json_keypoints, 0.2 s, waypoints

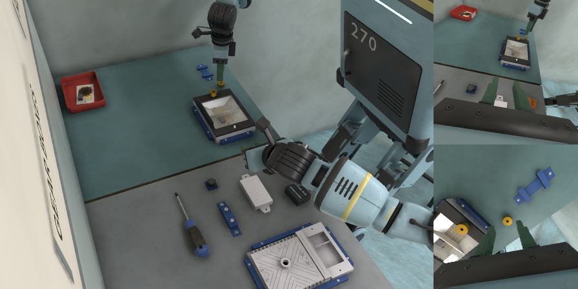R 305 -418 62, 0 0 -100, -49 -87 0, 44. L 413 -13 133, -1 -82 -57, -100 2 -1, 30. Base. Camera 801 574 873, -31 -62 -72, -91 42 2
{"right": {"points": [304.6, -418.5, 181.6, 320.8, -390.3, 61.7, 289.2, -446.1, 61.5]}, "left": {"points": [414.0, 85.1, 201.8, 387.6, -12.7, 132.7, 438.0, -13.7, 133.3]}, "base": [0.0, 0.0, 0.000]}

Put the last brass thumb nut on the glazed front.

{"right": {"points": [302.0, -421.7, 180.6, 303.8, -389.2, 60.7, 300.7, -453.3, 60.5]}, "left": {"points": [414.3, 84.7, 201.3, 387.5, -13.3, 132.7, 438.0, -14.4, 133.2]}, "base": [0.1, 0.6, 0.000]}
